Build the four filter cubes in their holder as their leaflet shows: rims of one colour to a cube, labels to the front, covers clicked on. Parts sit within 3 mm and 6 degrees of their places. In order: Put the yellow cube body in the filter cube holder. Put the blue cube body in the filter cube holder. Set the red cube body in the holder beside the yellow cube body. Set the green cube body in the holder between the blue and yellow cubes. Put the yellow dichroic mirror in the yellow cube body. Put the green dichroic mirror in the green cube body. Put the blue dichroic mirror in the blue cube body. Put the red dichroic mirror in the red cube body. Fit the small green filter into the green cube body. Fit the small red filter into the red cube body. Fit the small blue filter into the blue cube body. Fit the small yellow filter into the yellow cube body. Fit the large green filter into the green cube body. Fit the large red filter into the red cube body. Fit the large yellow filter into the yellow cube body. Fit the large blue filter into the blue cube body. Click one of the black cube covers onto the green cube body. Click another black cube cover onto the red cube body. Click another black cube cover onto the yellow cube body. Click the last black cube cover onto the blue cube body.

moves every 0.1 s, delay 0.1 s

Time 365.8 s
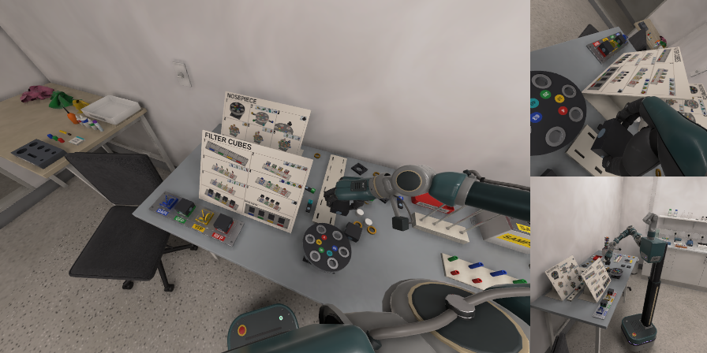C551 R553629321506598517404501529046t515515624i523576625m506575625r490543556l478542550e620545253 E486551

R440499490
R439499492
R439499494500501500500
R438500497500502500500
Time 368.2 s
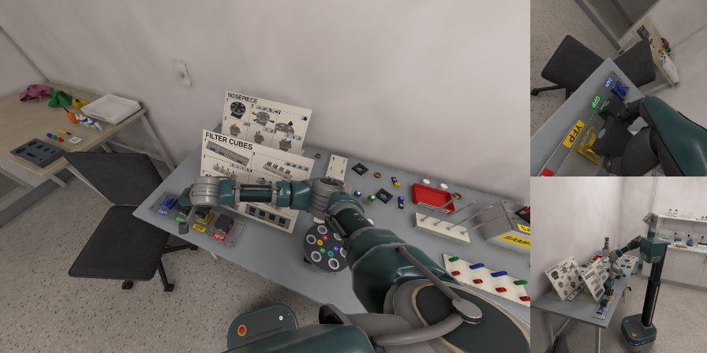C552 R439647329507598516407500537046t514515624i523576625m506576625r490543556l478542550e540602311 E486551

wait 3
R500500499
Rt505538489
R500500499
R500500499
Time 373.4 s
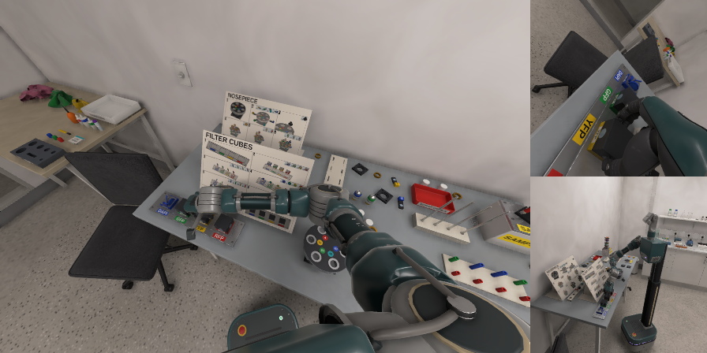C552 R439659330507598517406501535053t514511624i523578625m506578625r490543556l478542550e540605309 E486551

Rt501494500i500511500m500510500r500497504
Rt501496500i500507500m500507500r500498507l501498506
Rt500499500i501501500l501499503
R499492499r500500504
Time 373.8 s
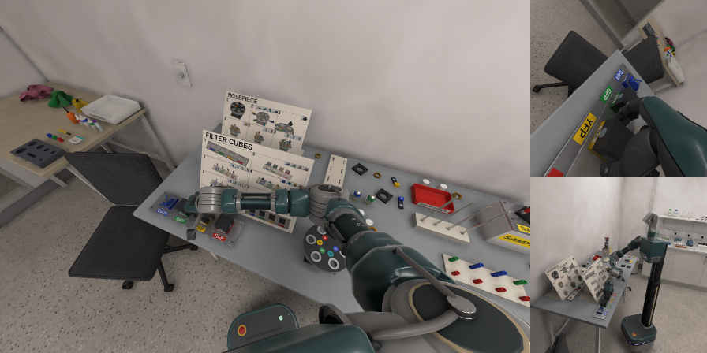C552 R439659330507598517406501535067t515506625i523588625m506587625r490540563l478540556e540606309 E486551

R499480499t500501500l500500502
R501465499500501500500r500500502
R505453498499501500500r500500502e505480514
R513448497498502500500l500500502e513477515
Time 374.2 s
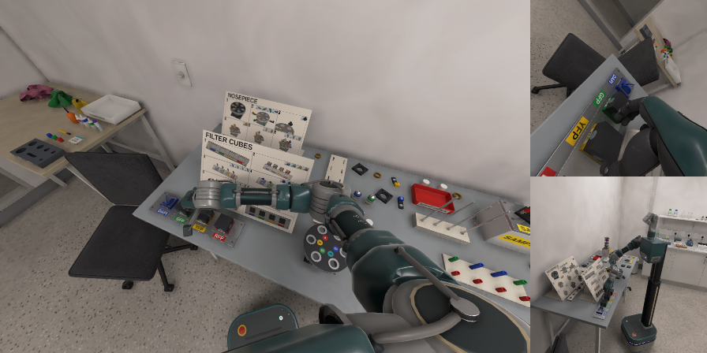C552 R440647329507598516407501536066t515506624i524587625m506587625r490540565l478540558e541601312 E486551

R524449496498502500500
R537458493498502501500l501500501
R548470491498502501500
R556484490498502500500
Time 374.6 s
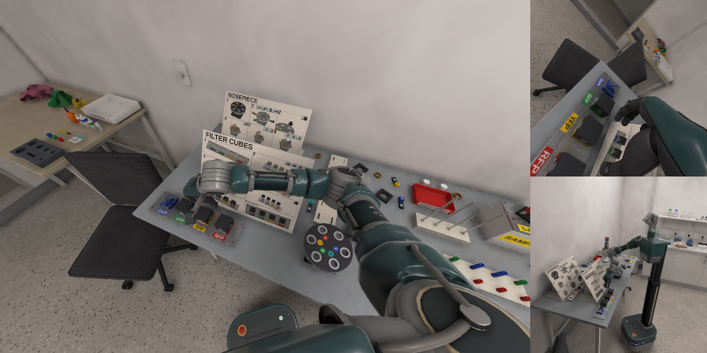C552 R453630327506599514408500538066t515506624i524587625m506587625r490540566l479540559e554594314 E486551

R558494489498502500500l500499500
R559499489498502500500
R559501489498502500500e562485476
R560500489498502500500e562479471
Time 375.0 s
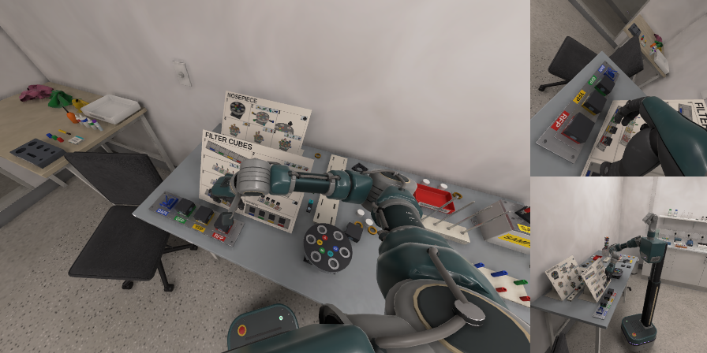C552 R476628323505599512409500541066t515506624i524587625m506587625r490540566l478539559e577590307 E486551

R560500489498502500500e561475466
R559500489498502500500
R559501489498502500500
R559500489498502501500
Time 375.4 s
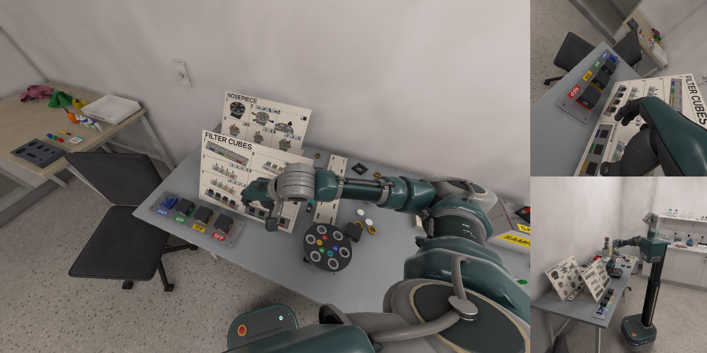C552 R500628319505599509410501544066t515506624i524587625m506587625r490540566l478539559e600579292 E486551

R559500489498502501500
R560500489498502500500
R560500490498502500500
R559500490498502501500
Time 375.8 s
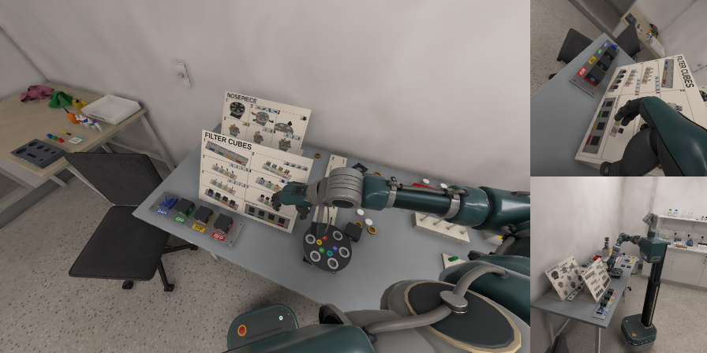C551 R524628315504600506411501546066t515506624i524587625m506587625r490540566l478539559e616561271 E486551

R559500490498502501500
R559501490
R560500491498502500500e502455457
R560501494498502500500e499469462
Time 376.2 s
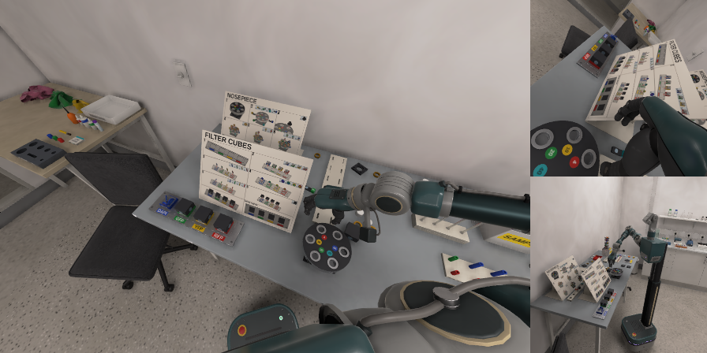C551 R548628312503600504413500548066t515506624i524587625m506587625r490540566l478539559e620540252 E486551

R559501499498502501500e499484467
R557508503498501501500e501499475
R554516507498501501500
R545528507498502501500
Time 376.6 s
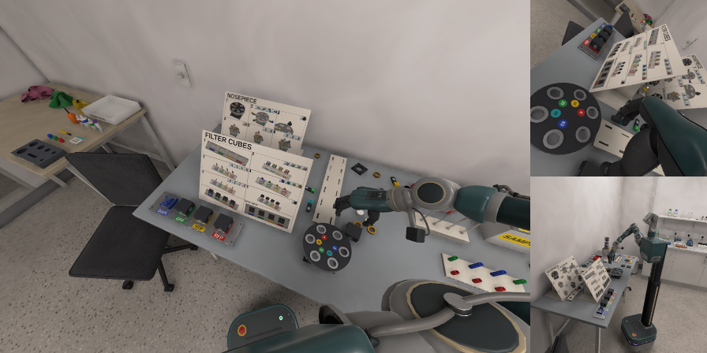C551 R571631313501600502414500551066t515506624i524587625m506587625r490540566l478539559e620538242 E486551

R532540506
R518544503499501500500
R507539501
R501526499
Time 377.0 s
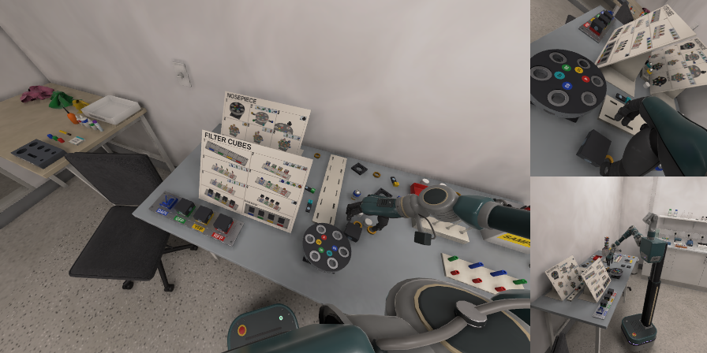C551 R581647315500600500415500553066t515506624i524587625m506587625r490540566l478539559e621545247 E486551

hold
R498502499
hold
hold
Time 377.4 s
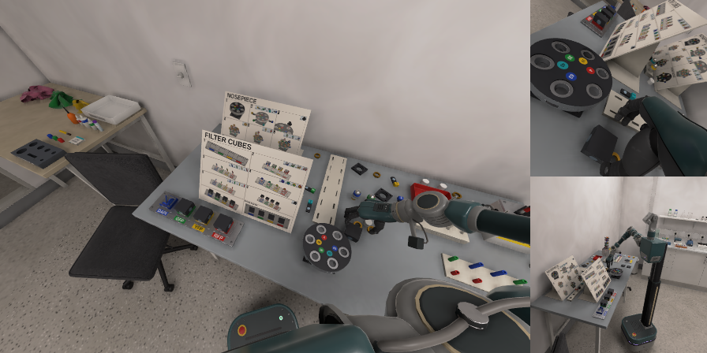C551 R581650315500600500415500553066t515506624i524587625m506587625r490540566l478539559e621546249 E486551

hold
hold
hold
R498498500
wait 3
R498508500500501500500
R497517500
